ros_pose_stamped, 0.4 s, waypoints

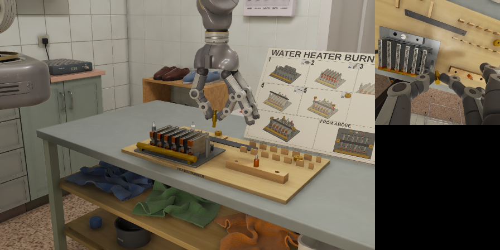R 564 -105 146, 1 0 -100, 51 -86 0, 8, tips 0 -17 176, 30 99 174, 0 14 178, -30 101 173. Base. Camera -45 -833 389, 56 78 -28, 81 -58 1
pose: {position: {x: 0.5636, y: -0.1051, z: 0.1455}, orientation: {x: 0.964, y: 0.265, z: 0.004, w: 0.001}}
gripper: {position: 0.0078}
thumb: {thumb_x: 0.0000, thumb_y: -0.0169, thumb_z: 0.1757}
index: {index_x: 0.0303, index_y: 0.0991, index_z: 0.1744}
middle: {middle_x: 0.0000, middle_y: 0.0142, middle_z: 0.1779}
ring: {ring_x: -0.0303, ring_y: 0.1011, ring_z: 0.1732}
base: {forward: 0.0000, left: 0.0000, turn_left: 0.000}

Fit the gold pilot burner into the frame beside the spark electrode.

pose: {position: {x: 0.5741, y: 0.0091, z: 0.1411}, orientation: {x: 0.915, y: 0.403, z: 0.000, w: -0.001}}
gripper: {position: 0.0000}
thumb: {thumb_x: 0.0000, thumb_y: -0.0128, thumb_z: 0.1747}
index: {index_x: 0.0303, index_y: 0.0998, index_z: 0.1736}
middle: {middle_x: 0.0000, middle_y: 0.0072, middle_z: 0.1759}
ring: {ring_x: -0.0303, ring_y: 0.0999, ring_z: 0.1735}
base: {forward: -0.0001, left: 0.0000, turn_left: 0.000}
